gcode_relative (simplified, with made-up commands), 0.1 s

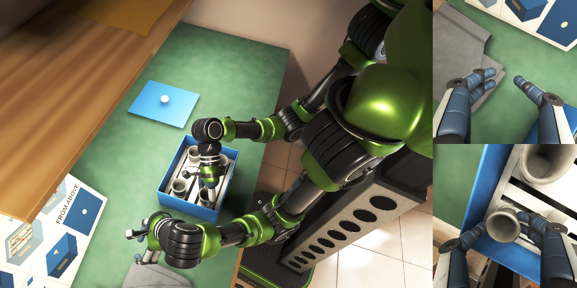R 329 252 87, -7 18 -98, 66 -73 -18, 44, tips 0 -33 145, 12 28 146, -12 27 146. L 398 498 141, 36 31 -88, 64 -77 -1, 30, tips 0 24 145, 12 -23 147, -12 -23 146. Base. Camera 183 618 934, 21 -54 -81, -88 -47 9

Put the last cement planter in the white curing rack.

T1 G91 G1 X0.0 Y0.0 Z0.0 A0.0 B0.0 C0.0 S47.7
T1 M100 (thumb) 0.0 -1.9 0.0
T1 M100 (index) 0.0 1.3 0.1
T1 M100 (middle) 0.0 1.3 0.1
T2 G91 G1 X0.0 Y0.0 Z0.0 A0.0 B0.0 C0.0 S29.3
